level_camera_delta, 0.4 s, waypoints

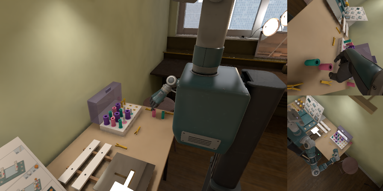R 73 610 896, -31 91 26, -64 0 -77, 25, tips 15 19 124, 15 74 126, 6 44 74, -10 40 66, -21 39 60. Base. Camera 687, 0 49 87, 100 1 0

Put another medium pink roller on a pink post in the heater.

R499511500500500500499t500502500i500499500m500500500r500500500l499500499 B500500500
